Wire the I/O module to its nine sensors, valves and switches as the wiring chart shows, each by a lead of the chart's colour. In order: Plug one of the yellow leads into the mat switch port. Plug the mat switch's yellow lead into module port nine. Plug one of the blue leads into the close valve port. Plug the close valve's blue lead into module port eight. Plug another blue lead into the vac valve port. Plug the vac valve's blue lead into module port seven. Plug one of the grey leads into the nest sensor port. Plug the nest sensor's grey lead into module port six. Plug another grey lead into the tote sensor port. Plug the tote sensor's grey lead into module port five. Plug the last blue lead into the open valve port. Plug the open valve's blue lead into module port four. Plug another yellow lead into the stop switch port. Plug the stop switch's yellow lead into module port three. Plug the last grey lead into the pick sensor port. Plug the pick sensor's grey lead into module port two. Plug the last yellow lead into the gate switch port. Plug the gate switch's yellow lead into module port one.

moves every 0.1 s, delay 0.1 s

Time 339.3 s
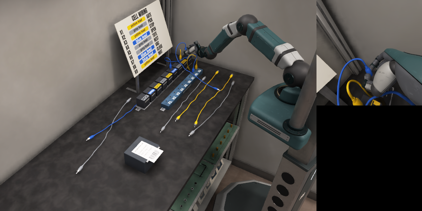C539 R540732672417545532536500593001t518534606i519557607m506545563e603646575

hold
hold
hold
R499506503
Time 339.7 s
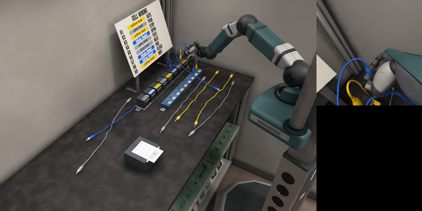C539 R540732672417545532536500593001t518534606i519557607m506545563e603646575

R498511505
R498511504
R500508501
R501505498
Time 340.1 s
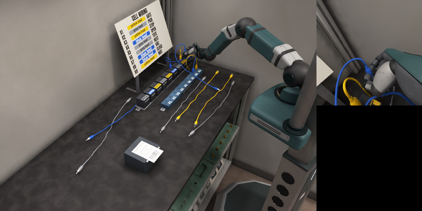C539 R539736673417545532536500593001t518534606i519557607m506545563e602650576

R501503497
hold
hold
hold
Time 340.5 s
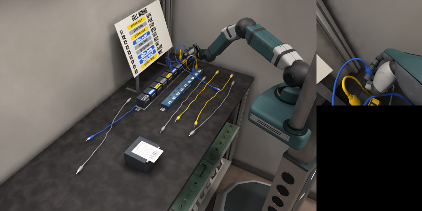C539 R539736673417545532536500593001t518535606i519557607m506545563e602650576

R501502497500500500500
R501503496
R501507497
R501511498
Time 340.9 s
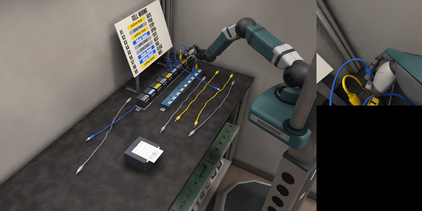C539 R539736672417545532536500593001t517535606i519557607m506545563e602650576

R501514498
R501516498
hold
Rt501516491i503484490
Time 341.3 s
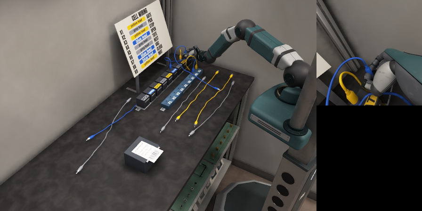C539 R539739672417544533536499593001t519535605i519557607m506545563e602652577

R501504498
R501500498
R501498498
hold
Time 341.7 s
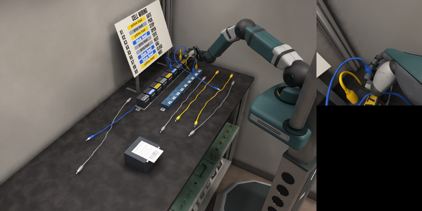C539 R539739672417545532536500593001t518535605i520557608m506545563e602651577

hold
hold
Rt501508496i501491495
Rt501500500i500499500
Rt500498500i500502500
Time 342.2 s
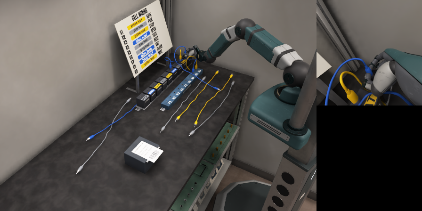C539 R539738672417545532536500593001t518535605i520558608m506545563e602651576

Rt500496501i500504500
R500500500t499489500i499511499m500499503
Ri499511499m500499506
Rt499494500i497508499m500498507
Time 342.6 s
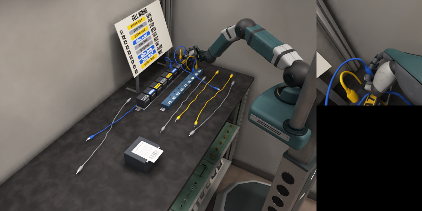C539 R539738671417545532536500593012t518528606i519565608m506544564e602651576

Ri498502500m500499507
R506495498i499499500m500500505
R516487494500502500500m500501504
R527477490500503500500i500499500
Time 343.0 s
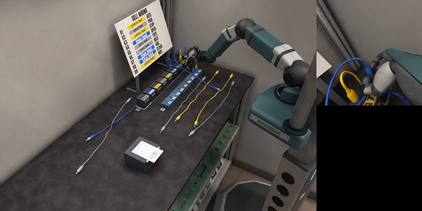C539 R541737671417545533537500593017t517524606i517570608m506543573e603647576

R533468488500503500500m500500501
R533461485499502495500
R531455481498499488500
R524458480497495481500
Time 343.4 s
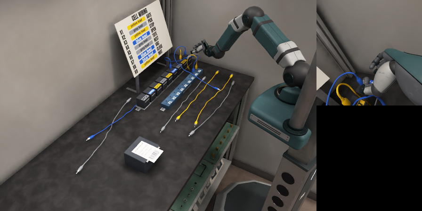C539 R555723665420549535540499592017t517524606i517569607m506544574e610626570

R514468482495490475500
R505479484494486472500
R502484485493484472500
R501488486493483474500
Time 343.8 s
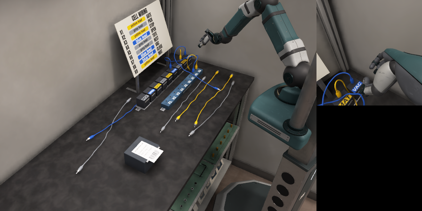C539 R561711657439577520524493597017t517524606i517569607m506544574e615611561

R501492486493481475500
R500497486493480476500
R500500486493479477500
R500501486492478478500
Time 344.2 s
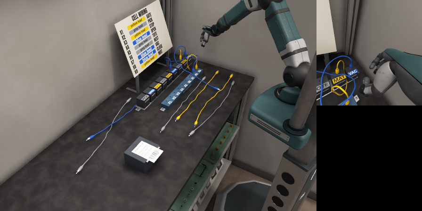C539 R563710651465594502498498600017t517524606i517569607m506544574e616609558

R500503486492477480500
R500504486492477481500
R500504486491476482500
R500504485490475483500
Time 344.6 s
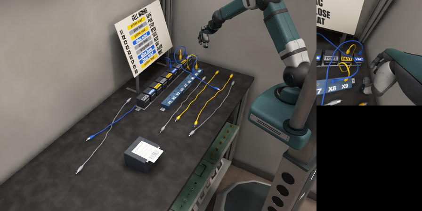C539 R564711644497599485466514593017t517524606i517569607m506544574e613610559

R501504485490474484500
R501504485490474486500
R501504485489474487500
R501505485488473488500
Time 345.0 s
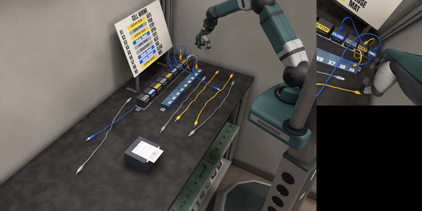C539 R566713637532592476438540568017t517524606i517569607m506544574e609617562

R501505484488473489500
R502505484487473490500
R502505484487473491500
R502505484486473493500
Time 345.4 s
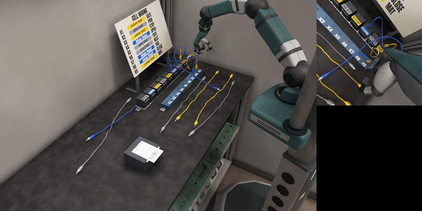C539 R568714630556580478426560530017t517524606i517569607m506544574e604624565

R503505484486473494500
R503505484485473495500
R503504483484474495500
R503504483483474496500
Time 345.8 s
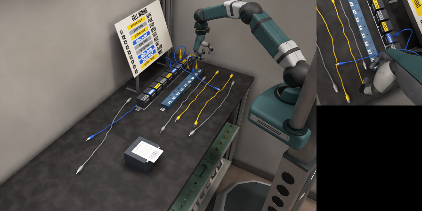C539 R570716623569571488428568486017t517524606i517569607m506544574e600631567

R504504484482474498500
R504506484482475499500
R504507483481476499500
R504511483480476500500
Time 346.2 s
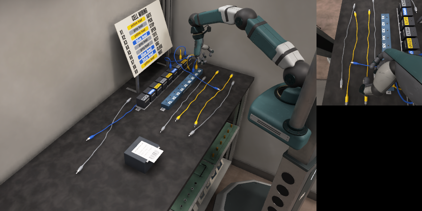C539 R571717617574568497441562448017t517524606i517569607m506544574e597636568

R505517484479477501500
R505524484479478502500
R504530485480480503500
R504533487481483503500
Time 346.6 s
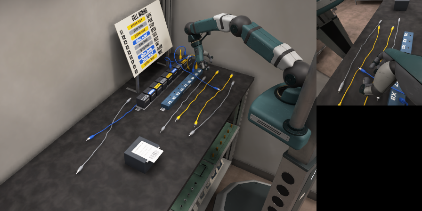C539 R573724611573569502464540415017t517524606i517569607m506543574e593646569

R504534488482485503500
R504535489482486504500
R503534489482487504500
R502526491487490503500
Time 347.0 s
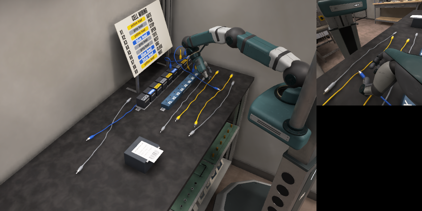C539 R575741605568573498488509401017t517524606i517569607m506544574e590667571

R501513495494495502500
hold
R500500500500500500500
hold
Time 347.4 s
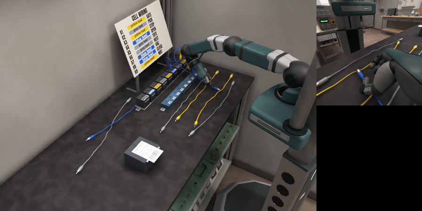C539 R576746603566575496494500400017t517524606i517569607m506544574e589670570

hold
R511506495500502500500
R521513490500503500500
R521516490500503500500
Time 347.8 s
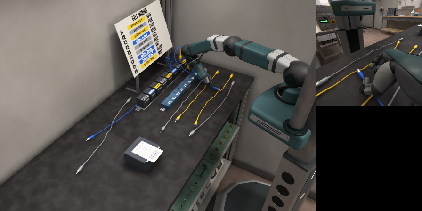C539 R578748601567574495493500400017t517524606i517569607m506544574e590666571

R516517493
R511518496500501500500
R506517498500501500500
R503511499
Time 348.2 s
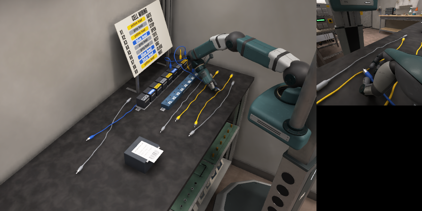C539 R585756598567574493490500401017t517524606i517569607m506544574e592667572

hold
hold
hold
Rt500501501
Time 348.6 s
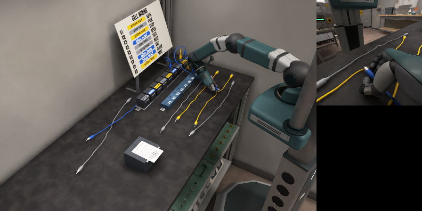C539 R585757598567574493490500401017t517525606i517569607m506543574e592668573

Rt500504501i500496501
hold
Rt500504500i500495500
Ri501495500
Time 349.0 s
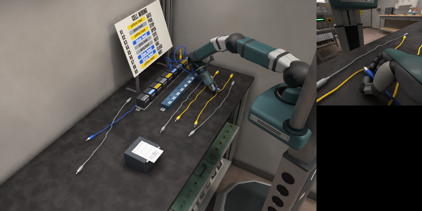C539 R585757598567574493490500401013t518528607i517567608m506543574e592668573

Rt500502500i501495500
Rt499497500i500499500
Rt500505498i501493497m500500498
Rt501512494i502487493m500500497
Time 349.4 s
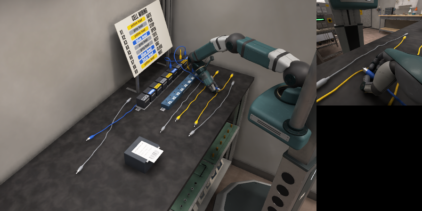C539 R585757598567574493490500401010t518529606i518564608m506543574e592668573

Rt501517492i502483491m500500497
Rt501515493m500500497
R499496500t501514494i502488495m500500497
R499490500t501514494i502487494m500500497
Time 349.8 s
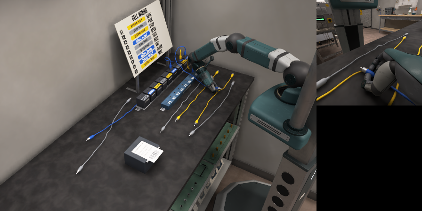C539 R585757598566574493490500401002t518535604i518559605m506544570e592667573

R499480499t502512495i503488494m500500497
R500470499t501507496i501491495m500500497
R500474500t501504497i494495497m500500497
R500488500i495495497m500500497
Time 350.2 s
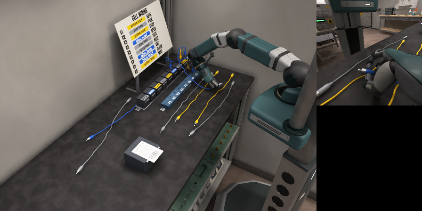C539 R585748598566574493490500401001t516536605i522558607m506544566e592658572

Rm500500497
Rt501506498i501492497m500501498
hold
hold
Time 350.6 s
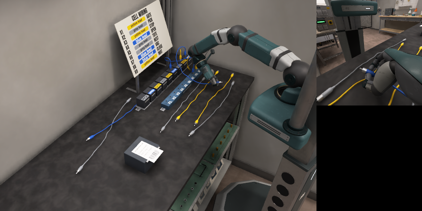C539 R585746598567574493490500401001t517535605i518558607m507545563e592657572

hold
R499500500
Rt500507497
hold
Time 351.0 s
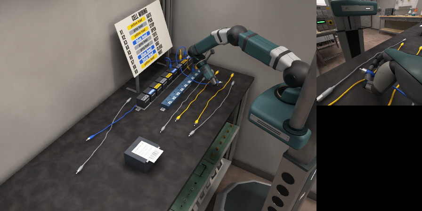C539 R585746598567574493490500401002t517535606i518558608m506545563e592657572

hold
hold
R498474500511502504500t500507497i502492495
R495449501521505507500
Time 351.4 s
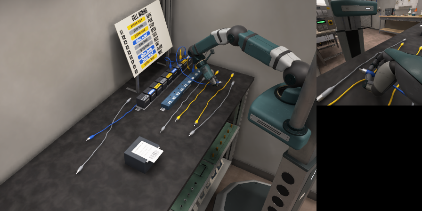C539 R584743598565576497489505401002t516535605i518558607m506545563e593651571

R494444500526507509500i502491495
R493457500526508511500t501509496i502490494
R490470502526508512500t501511495i502488493
R489480502525508513500t502513494i502487492
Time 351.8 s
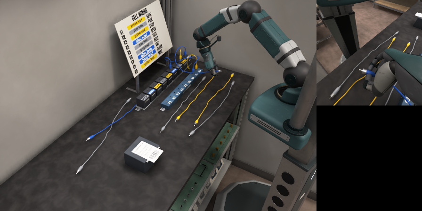C539 R580724599554582521474540412001t515535606i521557607m506545563e600619558

R489488502525509514500t502515492
R488492502524509515500t503516491i500486491
R488493502523509516500i503484489
R487494502522509518500
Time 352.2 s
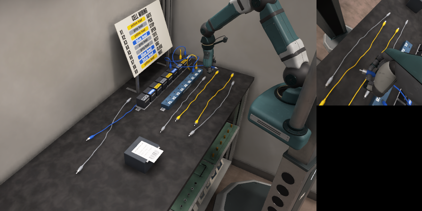C539 R574720600542581541455558432001t514535606i519557607m506545563e605607549

R487494502522509519500
R486494501521509520500
R485494501519509521500
R485495500518509522500
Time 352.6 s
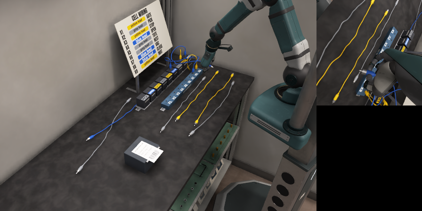C539 R568717602525574563428557462001t514535606i520557607m506545563e612596537

R485496501518508523500
R485496502517507524500
R483499505516507524500
R479503510515506525500i501486490
